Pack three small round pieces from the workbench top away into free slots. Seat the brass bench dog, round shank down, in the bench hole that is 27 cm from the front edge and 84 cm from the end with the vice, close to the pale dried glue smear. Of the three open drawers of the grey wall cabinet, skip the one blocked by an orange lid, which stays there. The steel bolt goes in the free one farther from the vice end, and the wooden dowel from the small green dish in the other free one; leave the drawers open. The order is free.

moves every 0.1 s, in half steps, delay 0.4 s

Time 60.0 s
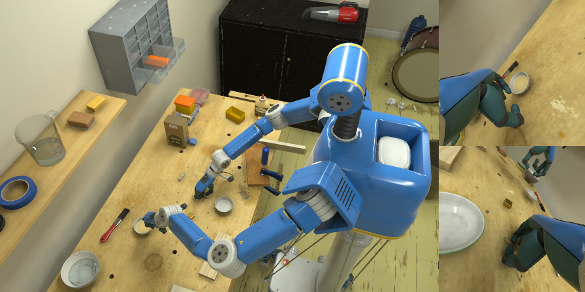C548 R475857492500600500413500450003t518534606i518560607m506543574e562775542 L427834437497600494589500454017t516476606i517432606m506456572e502758369

Ri500498500
Rt500503499m500500499
R502498500t500505499i500498499m500500497
hold
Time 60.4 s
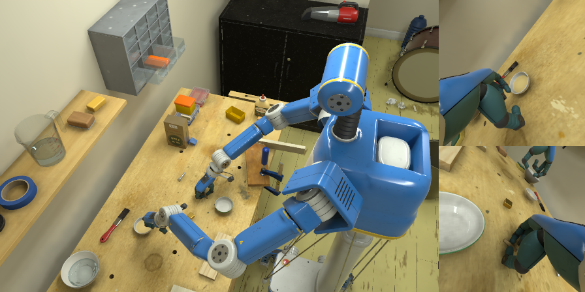C548 R475857492500600500413500450003t518531606i519555607m506543574e562775542 L427834437497600494589500454022t516479607i517427608m506456574e502758369

Rt500504499m500500497
Ri500497499m500500497
Rm500500497
Rm500500497
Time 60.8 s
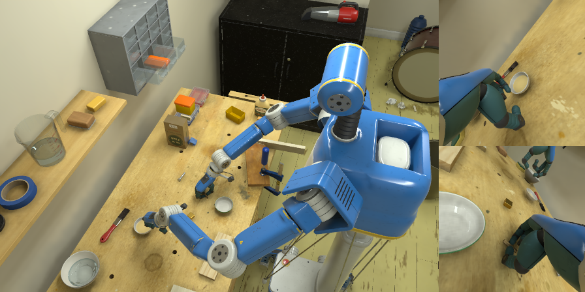C548 R475857492500600500413500450000t518533606i519553607m506543573e562775542 L427834437497600494589500454023t516479607i516427608m506456574e502758369

Rm500500497
hold
R502494500m500500497
R502482500
